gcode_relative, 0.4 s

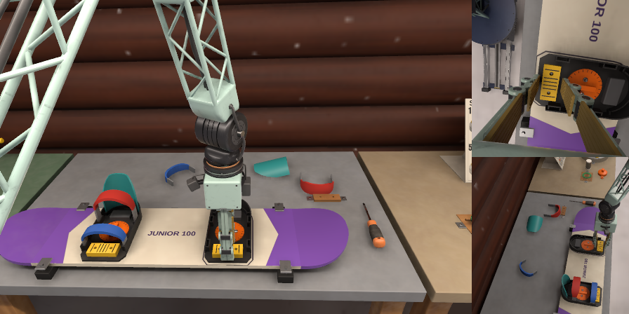R 542 -301 74, 0 1 -100, 100 0 0, 49. Camera -93 -367 717, 86 5 -51, 4 -100 -3

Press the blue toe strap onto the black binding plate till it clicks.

G91 G1 X0.1 Y0.0 Z14.3 A0.0 B0.0 C0.0 S49.7
